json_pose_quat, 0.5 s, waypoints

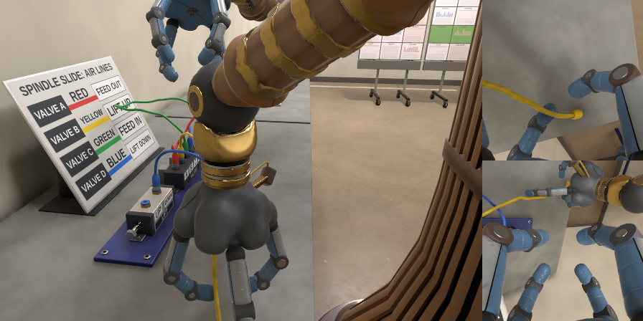R 552 235 329, -6 65 -76, 55 66 51, 60, tips 0 -40 178, 40 0 179, 0 40 179, -40 0 179. L 446 450 41, 0 0 -100, -93 -37 0, 29, tips 0 24 163, 146 0 158, 0 -24 163, -146 0 158. Base. Camera 359 855 414, 15 -91 -38, -99 -16 0
{"right": {"position": [0.552, 0.235, 0.329], "rotation": [0.128, -0.261, -0.901, -0.321], "gripper": 0.060, "thumb": [0.000, -0.040, 0.178], "index": [0.040, 0.000, 0.179], "middle": [0.000, 0.040, 0.179], "ring": [-0.040, 0.000, 0.179]}, "left": {"position": [0.446, 0.450, 0.041], "rotation": [0.001, -0.828, 0.561, -0.002], "gripper": 0.029, "thumb": [0.000, 0.024, 0.163], "index": [0.146, 0.000, 0.158], "middle": [0.000, -0.024, 0.163], "ring": [-0.146, 0.000, 0.158]}, "base": [0.000, 0.000, 0.000]}

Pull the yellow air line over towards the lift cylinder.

{"right": {"position": [0.552, 0.235, 0.330], "thumb": [0.000, -0.040, 0.179], "index": [0.041, 0.000, 0.179], "middle": [0.000, 0.040, 0.178], "ring": [-0.040, 0.000, 0.178]}, "left": {"position": [0.415, 0.512, 0.056], "rotation": [0.002, -0.867, 0.499, -0.001], "index": [0.146, 0.000, 0.157], "ring": [-0.146, 0.000, 0.157]}, "base": [0.001, 0.000, 0.001]}
